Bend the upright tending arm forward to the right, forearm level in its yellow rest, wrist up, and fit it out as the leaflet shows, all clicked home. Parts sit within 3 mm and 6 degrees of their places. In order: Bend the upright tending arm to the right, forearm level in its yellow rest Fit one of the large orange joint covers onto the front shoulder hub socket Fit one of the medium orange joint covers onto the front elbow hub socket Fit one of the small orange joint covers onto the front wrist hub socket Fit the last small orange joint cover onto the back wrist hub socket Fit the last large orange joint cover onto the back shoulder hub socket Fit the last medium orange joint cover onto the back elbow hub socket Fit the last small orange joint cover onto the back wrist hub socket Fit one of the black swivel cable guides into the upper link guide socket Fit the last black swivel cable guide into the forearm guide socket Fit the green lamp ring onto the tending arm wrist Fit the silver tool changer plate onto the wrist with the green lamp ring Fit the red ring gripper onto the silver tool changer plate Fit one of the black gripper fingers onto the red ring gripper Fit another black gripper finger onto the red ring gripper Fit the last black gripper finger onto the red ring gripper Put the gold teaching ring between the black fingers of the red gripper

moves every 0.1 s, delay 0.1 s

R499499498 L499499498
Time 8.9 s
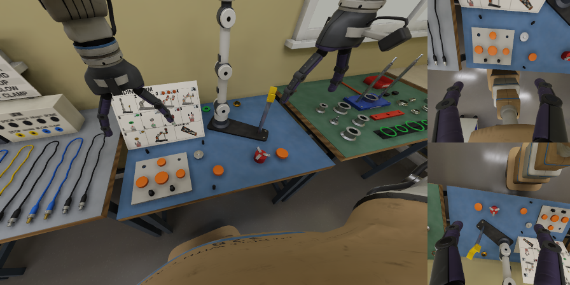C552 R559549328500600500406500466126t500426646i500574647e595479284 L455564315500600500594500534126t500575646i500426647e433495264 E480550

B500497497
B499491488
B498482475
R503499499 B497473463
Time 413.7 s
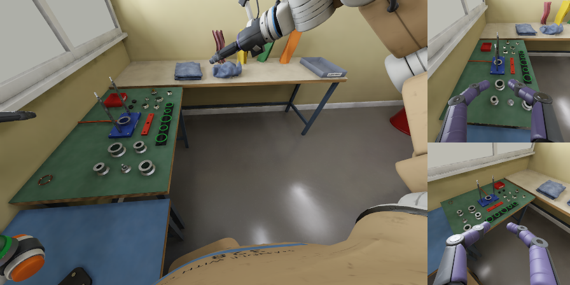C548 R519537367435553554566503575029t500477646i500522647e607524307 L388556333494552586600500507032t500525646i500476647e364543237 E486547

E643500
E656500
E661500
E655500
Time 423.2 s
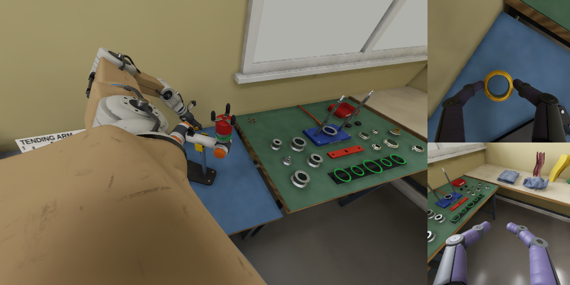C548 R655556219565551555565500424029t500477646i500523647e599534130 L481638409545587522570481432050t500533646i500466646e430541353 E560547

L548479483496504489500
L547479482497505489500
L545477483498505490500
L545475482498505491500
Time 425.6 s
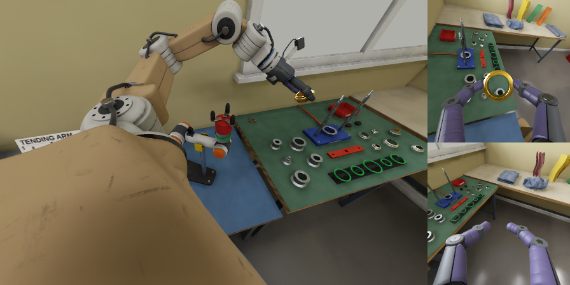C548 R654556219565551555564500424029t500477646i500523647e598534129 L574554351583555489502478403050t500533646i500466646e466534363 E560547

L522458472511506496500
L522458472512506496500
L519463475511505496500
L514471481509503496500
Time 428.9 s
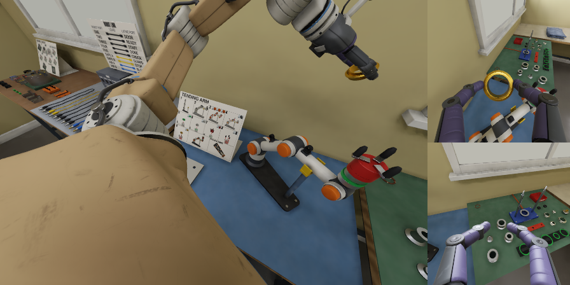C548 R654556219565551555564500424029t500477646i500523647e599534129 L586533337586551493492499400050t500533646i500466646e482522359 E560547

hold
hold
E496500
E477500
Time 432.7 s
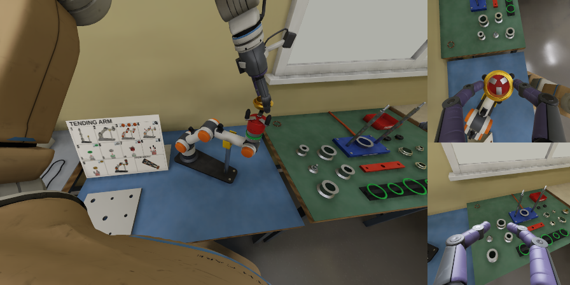C548 R631556311520551583597501476029t500477646i500523647e638534206 L536556338543590502503500400050t500533646i500466646e453496313 E524547

hold
hold
L497499499
L495500498
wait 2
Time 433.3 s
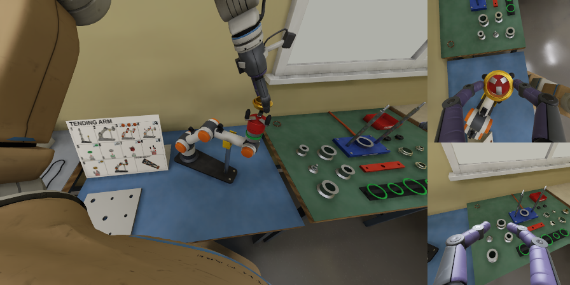C548 R630556311520551583597501476029t500477646i500523647e638533206 L535556338543590502503500400050t500533646i500466646e452496314 E524547

hold
L500504500500500501500
L500509500500500502500
L500510500e506502500
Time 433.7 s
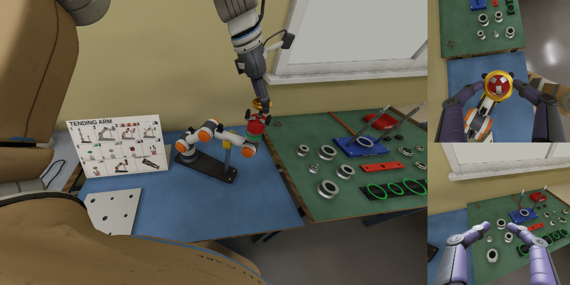C548 R631556311520551583597501476029t500477646i500523647e638534206 L535557338542591502503500400050t500533646i500466646e454497314 E524547

L499509500e503501500
L498505499e502501500
hold
hold
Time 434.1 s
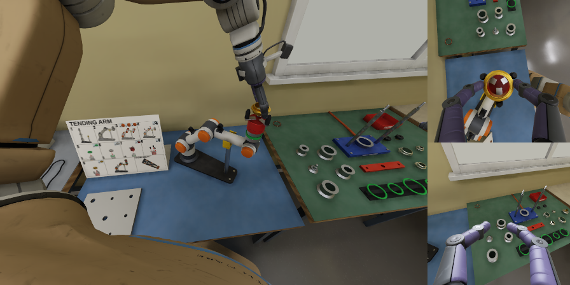C548 R630556311520551583597501476029t500477646i500523647e638533206 L535561338541591502503500400050t500533646i500466646e454496314 E524547

hold
L499502499
L498505499
L498507499
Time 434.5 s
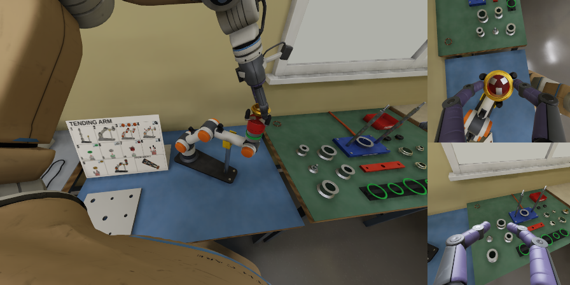C548 R631556311520551583597501476029t500477646i500523647e638533206 L535562338541591502503500400050t500533646i500466646e453497314 E524547

L498507499
hold
hold
hold
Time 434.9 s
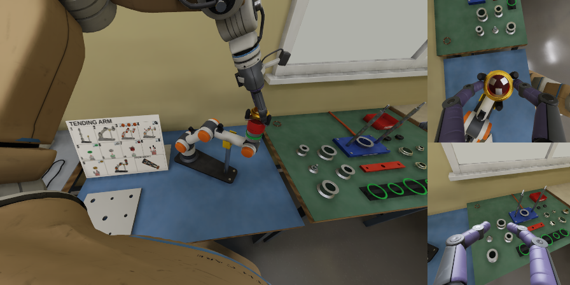C548 R631556311520551583597501476029t500477646i500523647e638533206 L535564338541591502503500400050t500533646i500466646e453498315 E524547

hold
L498504499
L498508499
L498506499
hold
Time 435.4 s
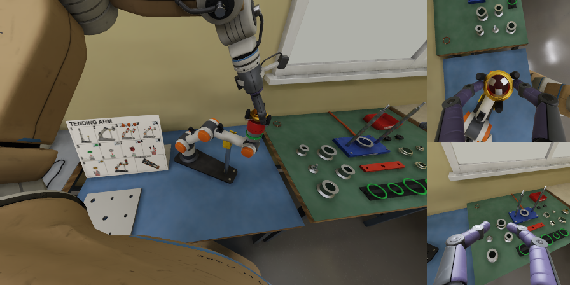C548 R631556311520551583597501476029t500477646i500523647e638533206 L535566338541591502503500400050t500533646i500466646e453499316 E524547

L498500499
hold
Lt500494499i500511498
Lt500498500i500504500
Lt500501500i500499500
Lt500503500i500497500
Lt500505500i500495500
Lt500513500i500488500
Lt500510500i500491500
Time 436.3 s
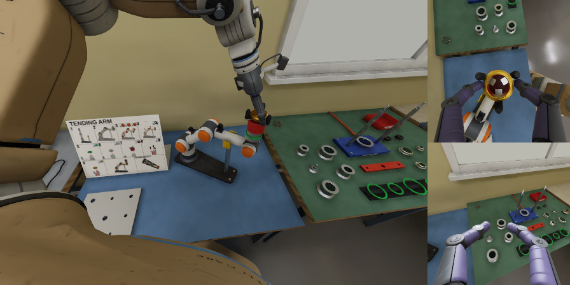C548 R631556311520551583597501476029t500477646i500523647e638533206 L535567338541591502503500400058t500537646i500462646e453499316 E524547

hold
hold
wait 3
L498498500
L498495500
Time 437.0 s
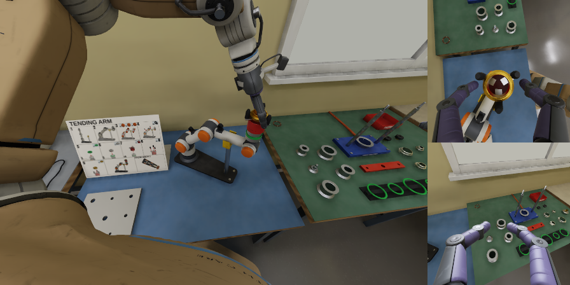C548 R631556311520551583597501476029t500477646i500523647e638533206 L535567338541591502503500400075t500546646i500455646e453499316 E524547

L497491499
L496489498
L496488499
L496488499
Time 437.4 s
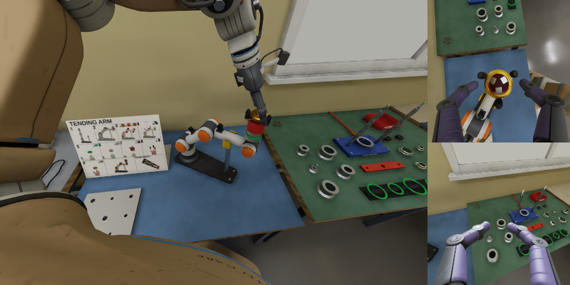C548 R631556311520551583597501476029t500477646i500523647e638533206 L535563338541591502503500400075t500546646i500455646e452497315 E524547

L495487497500500499500
L494485494
L492484491501500498500
L489482487502500498500
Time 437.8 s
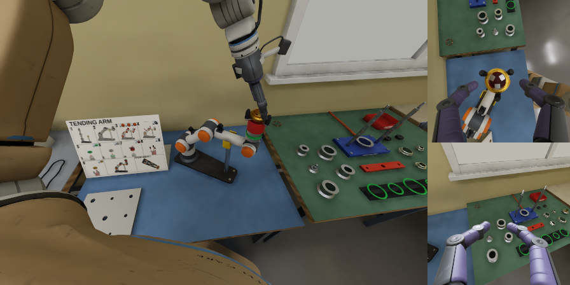C548 R630556311520551583597501476029t500477646i500523647e638533205 L533557336543590502503501400075t500546646i500455646e449494313 E524547

L487477484502500498500
L484472479501501498500
L480469477499503499500
L471473477497502502500
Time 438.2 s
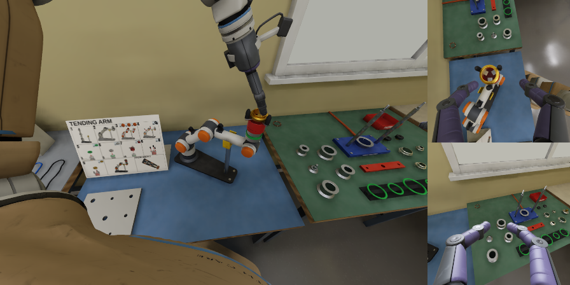C548 R631556311520551583597501476029t500477646i500523647e638533206 L527546328545589503502503400075t500546646i500455646e440489310 E524547

L462480477495501504500
L457488479496499503500
L457493480498498502500
L464497483500499502500
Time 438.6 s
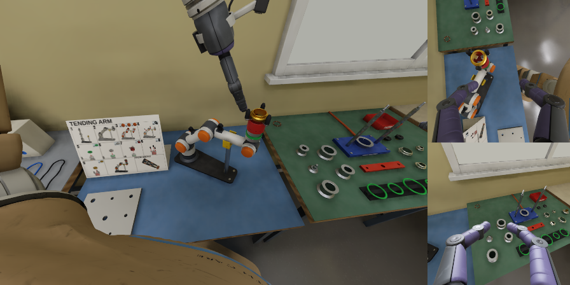C548 R631556311520551583597501476029t500477646i500523647e638533206 L510540319542591500503499400075t500546646i500455646e425487306 E524547

L473499486501500501500
L485499492
L494499497
hold
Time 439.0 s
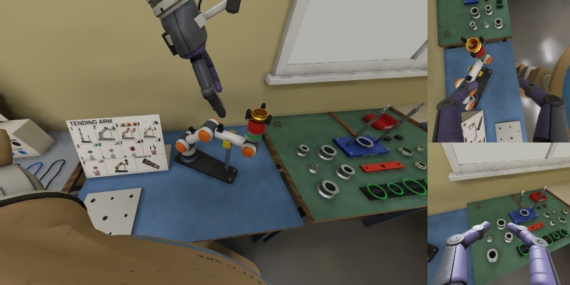C548 R631556311520551583597500476029t500477646i500523647e638534206 L503540316542591501503500400075t500546646i500455646e419488305 E524547

hold
hold
hold
hold
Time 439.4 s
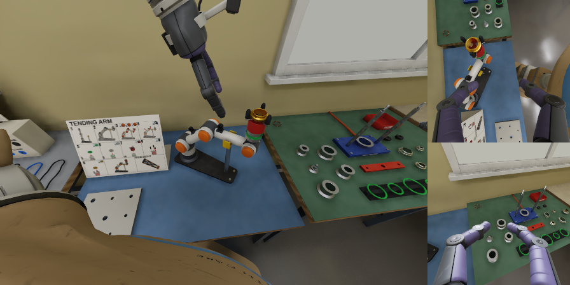C548 R631556311520551583597501476029t500477646i500523647e638534206 L503540316541591501503500400075t500546646i500455646e419488305 E524547

hold
hold
hold
hold
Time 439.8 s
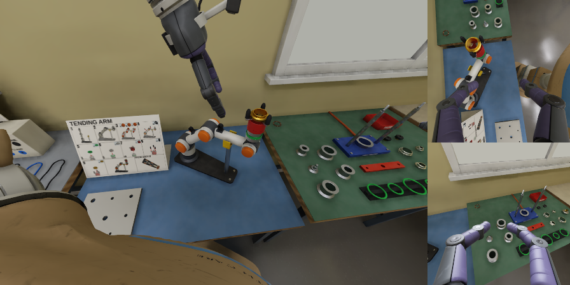C548 R631556311520551583597501476029t500477646i500523647e638534206 L503540316541591501503500400075t500546646i500455646e419488305 E524547

hold
hold
hold
hold
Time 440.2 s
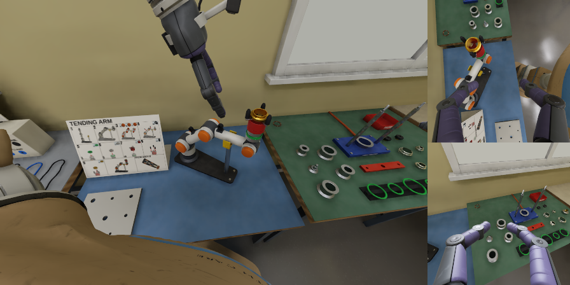C548 R631556311520551583597501476029t500477646i500523647e638534206 L503540316541591501503500400075t500546646i500455646e419488305 E524547

done
